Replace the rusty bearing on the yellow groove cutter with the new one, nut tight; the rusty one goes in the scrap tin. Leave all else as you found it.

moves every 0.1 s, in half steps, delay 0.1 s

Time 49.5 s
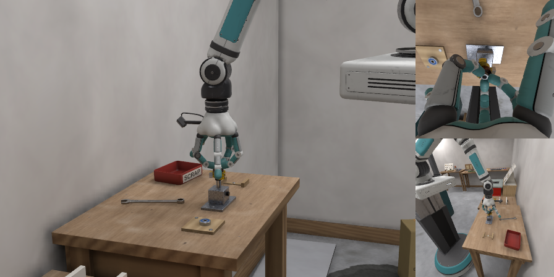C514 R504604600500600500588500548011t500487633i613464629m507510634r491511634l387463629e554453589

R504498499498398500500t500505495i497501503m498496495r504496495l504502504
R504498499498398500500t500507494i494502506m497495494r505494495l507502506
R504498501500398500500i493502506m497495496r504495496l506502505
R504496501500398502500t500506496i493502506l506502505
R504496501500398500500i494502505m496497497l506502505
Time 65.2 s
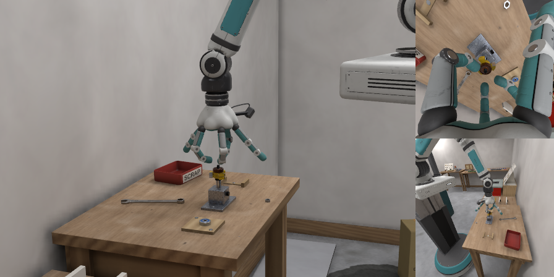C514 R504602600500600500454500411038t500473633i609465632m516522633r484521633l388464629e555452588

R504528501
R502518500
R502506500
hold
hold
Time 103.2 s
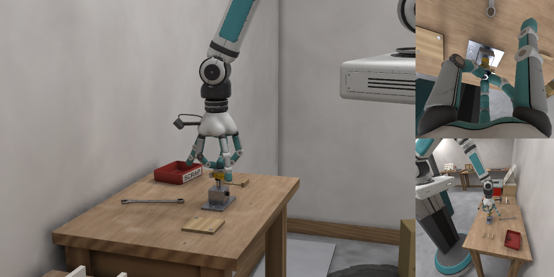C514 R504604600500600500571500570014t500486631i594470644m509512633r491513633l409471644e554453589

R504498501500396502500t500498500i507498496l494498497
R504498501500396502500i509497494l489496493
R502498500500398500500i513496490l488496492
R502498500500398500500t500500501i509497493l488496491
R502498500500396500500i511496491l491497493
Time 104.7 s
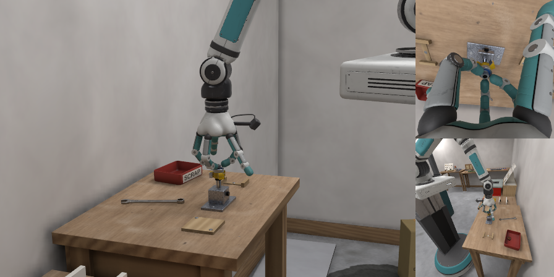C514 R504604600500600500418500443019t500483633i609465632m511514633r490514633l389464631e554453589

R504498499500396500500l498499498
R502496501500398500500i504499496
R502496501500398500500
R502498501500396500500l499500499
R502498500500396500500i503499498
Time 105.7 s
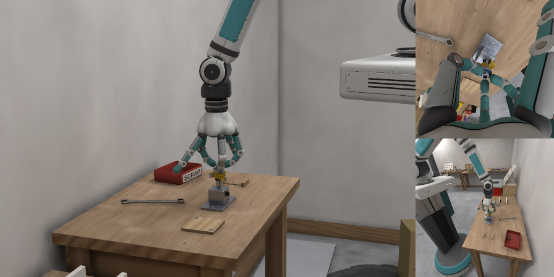C514 R504604600500600500584500446019t500483633i613463629m511514633r490514633l389464631e554453589

hold
R502498500500500500500
hold
hold
R504498501500512500500t500503500m498498500r501498500
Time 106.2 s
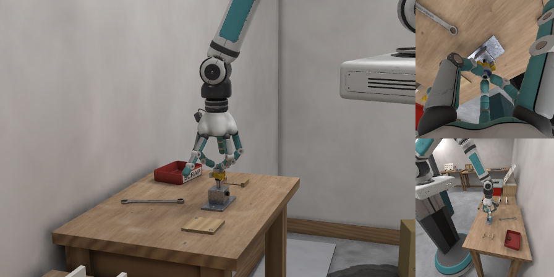C514 R504604600500600500591500459019t500483633i613463629m511514633r490514633l389464631e554453589

R504498501500528500500t500505500m497496500r503496500
R502498501500558500500t500505500m497496500r503496500
R502498500500586500500t500505500m497496500r503496500
R502498500500600500500t500501499m499500499r500499499
R502498500500602500500t500503497i498501502m498498498r501496497l499500499
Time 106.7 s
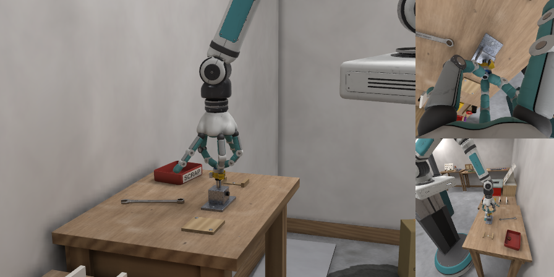C514 R504604600500600500558500419011t500487634i613463629m509510633r493512634l389464631e554453589

R502498501500602500500t500505495i494502505m496497496r502495495l502501502
R502498501500602500500t500507494m495495495r503494495l506502505
R502498500502602500500t500506495i494502505l507502506
R502498500502602500500t500506496i494502505r503494496l507502506
R502498500500602500500i494502505l506502505
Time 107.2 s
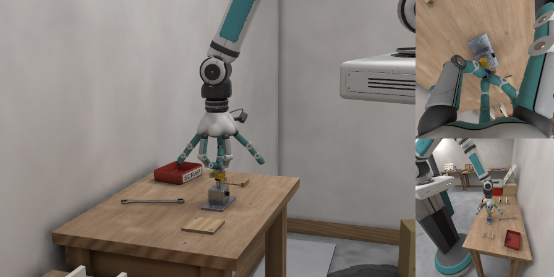C514 R504604600500600500465500406010t500488632i607465634m508510632r493511632l394466636e554453588

R502498501500602502500i494502504
R502498501500604500500i494502504
R502498500500604500500i493502504
R502498500500602500500i493502504
R502498501500602500500i493502504
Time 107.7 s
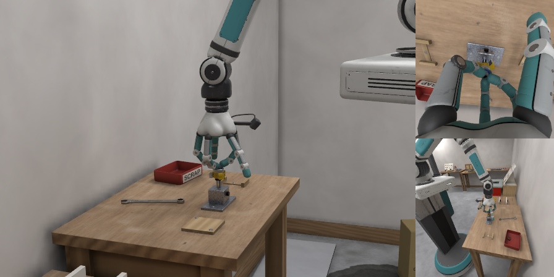C514 R504604600500600500402500478010t500488632i598468641m508510632r493511632l400468640e554453588

R502498501500602500500i493502504
R502498501500602502500
R502498501500602502500
R500498502500602500500
R500498502500602500500
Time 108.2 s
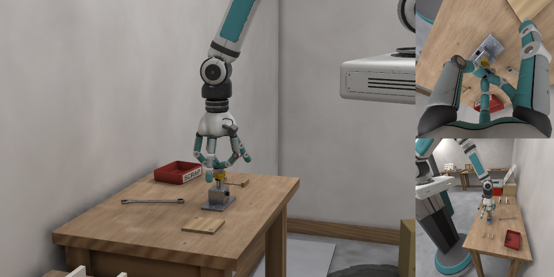C514 R504604600500600500427500569010t500488632i590471645m508510632r493511632l401468640e554453589

R502498501500602500500
R502498501500602500500
R502498501500602502500
R502498501500602502500
R502498501500604500500
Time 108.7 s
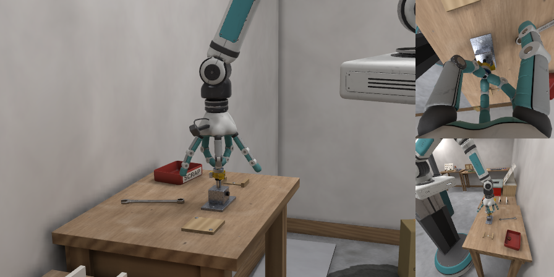C514 R504604600500600500517500599009t500488633i590471645m508510632r493511632l401468640e554453589

R502498501500604500500
R502498501500602500500
R502498501500602500500
R502498500500602500500
R502498500500602500500
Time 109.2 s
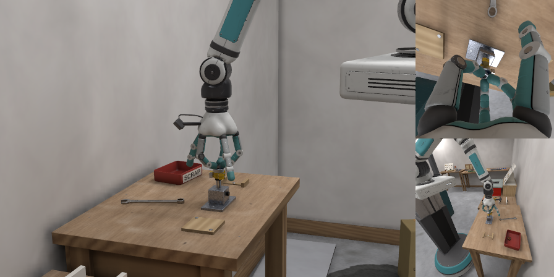C514 R504604600500600500592500540009t500488633i590471645m508510632r492511632l401468640e554453589

R502498500500574500500
R502498501500532500500
hold
hold
R502498500500492500500t500505496m497498497r502496497l500500499
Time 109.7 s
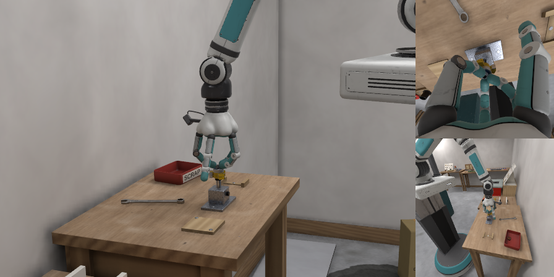C514 R504604600500600499600500497009t500488633i590471645m507510632r492511632l401468640e554453589

R502498500500480502500t500501499m499499499r501499499
R502498500500448502500t500499500m501500500r500501500
R502498500500414500500m501500500
R502498501500400500500t500499500m501501500r500501500l496499498
R504500501500398500500t500499500m501501500r499501500
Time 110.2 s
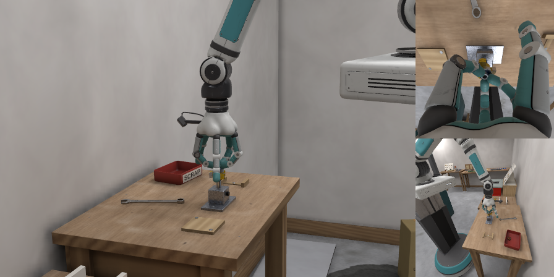C514 R504604600500600500589500545012t500487633i590471645m508511632r491512633l405469643e554453589

R504500501500396500500t500496500m502503500r498503500
R504498499500396500500t500496500
R502498500500398500500i502500499m501502500l498499499
R502498500500398500500i512496493m501501500r499500500l493497495
R502498501500396500500i513496492l492497494
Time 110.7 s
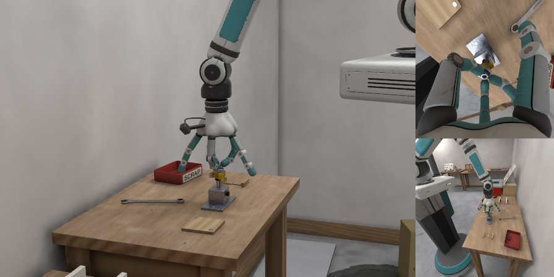C514 R504604600500600500512500599019t500483633i590471645m510514632r490515633l400468640e554453588

R504498501498396500500i513496492l492497493
R504498501498398500500i512496491r501500500l493498494
R502498500500398500500i511497492l494498495
R502498500500396500500i508497493l495499496
R502498500500396500500l497499497
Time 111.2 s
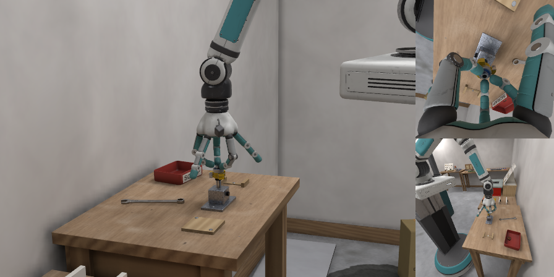C514 R504604600500600500423500564019t500482633i610464632m510514632r490514633l389464631e554453589

R502498501500398500500
R504498501500398500500i502499498
R504498501500398500500i503499497
R502498500498398500500
R502498500498396500500i501500499
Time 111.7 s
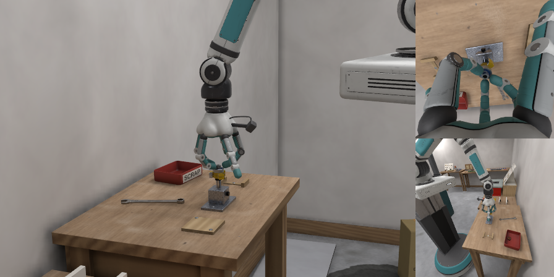C514 R504604600500600500404500471019t500482633i612463630m510514632r490514633l387463629e554453589

R502498501500396502500i501500499
R504498501500398502500
R504498499500398500500i502499498
R502498500500396500500
R502498500500396500500
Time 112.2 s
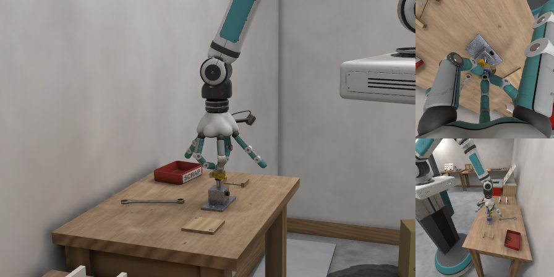C514 R504604600500600500472500404019t500482633i611464631m510514632r490514633l387463629e554453589

R502498501500398500500i501500499
R502498501500398500500
R504498499500398500500
R504498499500396502500
R502496501500396502500i502499498
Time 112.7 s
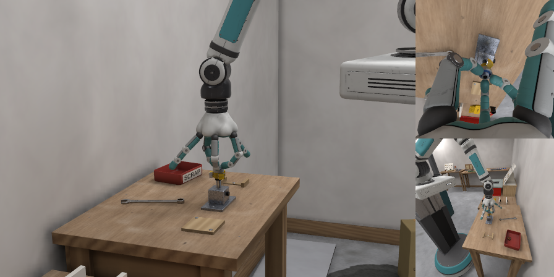C514 R504604600500600500564500424019t500482633i611464631m510514632r490514633l387463629e554453588

R502496501500426500500
R502498500500468500500
Ri501500499
hold
Rt500501500r500499500
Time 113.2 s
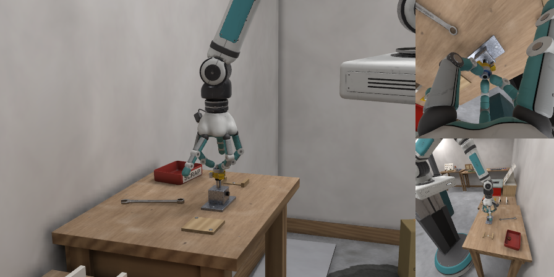C514 R504604600500600500591500459019t500482633i612463630m510514632r490514633l387463629e554453588

R502498501498508500500t500504500m498497501r502496500
R502498501498518500500t500505500r503496500
R504498501500544500500t500505500m497496500r503496500
R504498501502578500500t500505500m497495500
R502498500500596500500t500501499m499499499r501498499
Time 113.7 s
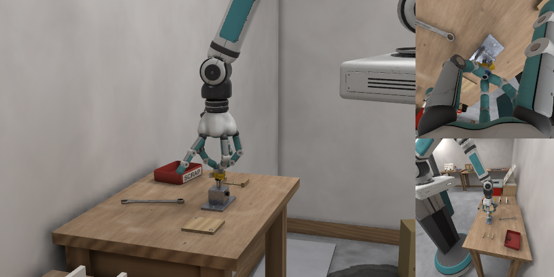C514 R504604600500600500577500437012t500487633i611464631m508511633r492511634l387463629e554453589

R502498500500602500500t500504496i499500500m498498497r502496496l503501503
R502498500500602500500t500506494i496501503m496497495r503494495l506502505
R502498500500602500500i494502505m496496495r503493494
R502498501500602500500t500506495i494502504r503493495l506502505
R502498501500602500500i496501503m496496497l506502505
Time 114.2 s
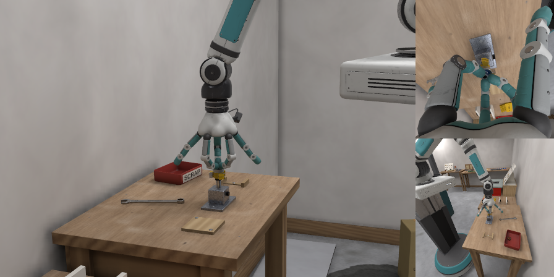C514 R504604600500600500482500402010t500488632i602467638m508510632r493511633l393465634e554453589

R502496500500602500500i498501501l506502505
R502496500500602500500l506502504
R502498501500602500500i501500499m496497497l506502504
R502498501500604500500t500507495l506502504
R500498502500604500500r502493495l507502504
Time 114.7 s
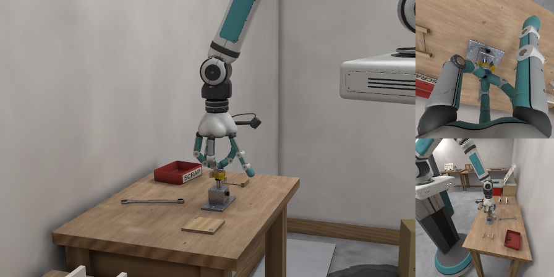C514 R504604600500600500408500461009t500488632i596469643m508510632r493511633l402468641e554453589

R500498502500602500500
R502498501500602500500
R502498501500602500500l504501502
R502498501500602500500
R502496501500602500500
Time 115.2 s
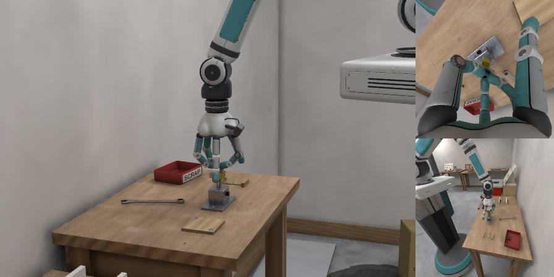C514 R504604600500600500411500546009t500488632i595469643m508510632r493511632l408470644e554453589

R502496501500602500500l502501501
R502498501500602500500
R502498501500602500500
R502498501500602500500m497498498
R502498501500602500500
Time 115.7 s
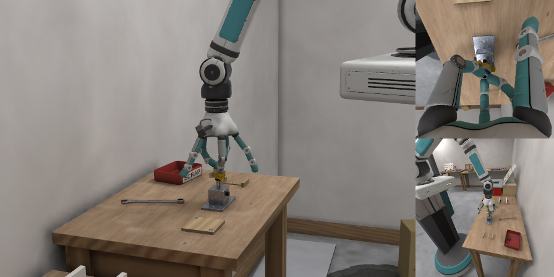C514 R504604600500600500499501600009t500487633i595469643m507510632r492510632l410471645e554453589

R502498501502602500500
R502498501502604500500
R502498501500604502500
R504498501500602502500m499497498
R504498499500602500500
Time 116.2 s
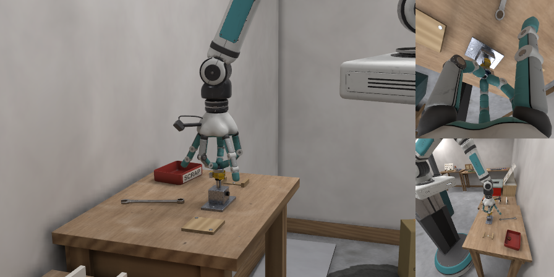C514 R504604600500600500583500556009t500488633i595469643m506510632r491510632l410471645e554453589

R502498500500602500500
R502496501500590500500
R502496501500550500500
R502498500
Rt500506495m499499500r503494496l501500500
